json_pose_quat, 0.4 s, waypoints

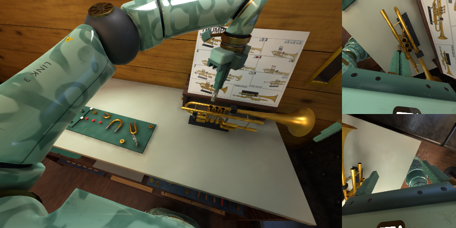R 360 -360 240, -1 0 -100, -87 -50 1, 110. L 525 -49 284, 0 1 -100, 72 -69 -1, 3. Base. Head 15 48. Camera 146 20 523, 65 17 -74, 26 -97 0
{"right": {"position": [0.360, -0.360, 0.240], "rotation": [0.003, 0.865, -0.501, -0.005], "gripper": 0.110}, "left": {"position": [0.525, -0.049, 0.284], "rotation": [0.003, -0.920, -0.393, 0.000], "gripper": 0.003}, "base": [0.000, 0.000, 0.000], "head": [0.261, 0.839]}

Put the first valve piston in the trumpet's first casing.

{"left": {"position": [0.545, -0.053, 0.239], "rotation": [0.005, -0.924, -0.382, 0.002], "gripper": 0.000}, "head": [0.258, 0.839]}
